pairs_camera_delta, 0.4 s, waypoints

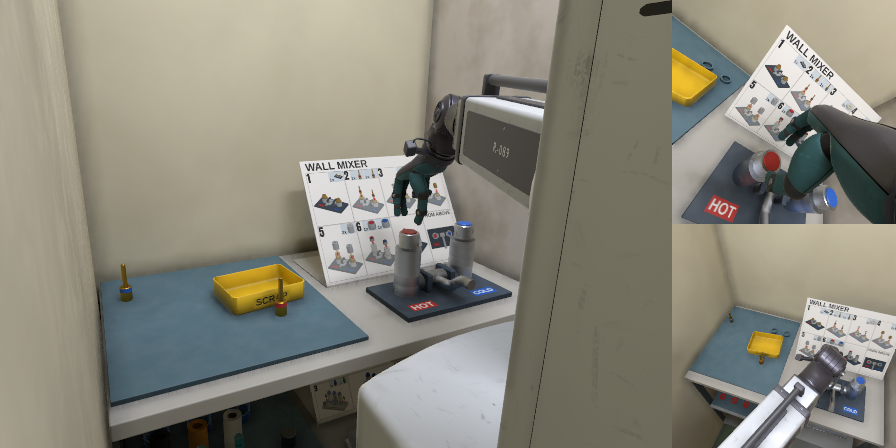R 150 -21 955, -2 96 28, -40 -27 88, 49, tips 15 15 122, 24 80 123, 6 79 123, -9 31 78, -19 32 70. Base. Camera 433, 2 -96 -28

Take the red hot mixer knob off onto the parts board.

position x=+2 y=+30 z=+14 grip=-3 thumb thumb_x=+0 thumb_y=+1 thumb_z=+0 index index_x=+0 index_y=-1 index_z=+0 middle middle_x=+0 middle_y=-1 middle_z=+0 ring ring_x=+0 ring_y=+0 ring_z=+0 little little_x=+0 little_y=+0 little_z=+1
